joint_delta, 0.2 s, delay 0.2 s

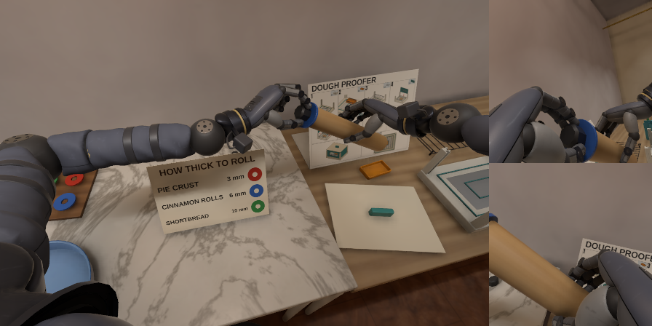R joints 97 39 -116 84 -45 14 173, 649 -79 239, -1 54 -84, 88 41 25, 41, tips 16 17 124, 21 74 125, 4 74 125, -12 74 121, -27 72 109. L joints 58 51 -74 116 -32 -22 126, 573 38 321, 46 -75 -49, -65 9 -75, 23, tips 16 -28 123, 23 -65 125, 6 -67 125, -10 -40 60, -21 -39 54. Torso joints 813. Base. Camera 124 24 660, 61 20 -77, 31 -95 0

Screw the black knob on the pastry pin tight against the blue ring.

R504501498502499501501485t501543484i499478494m501486495r500493498l501497501 L307409808386303905322486t498489497i500503499m501507498r500499497l500499497 T499 B500500500
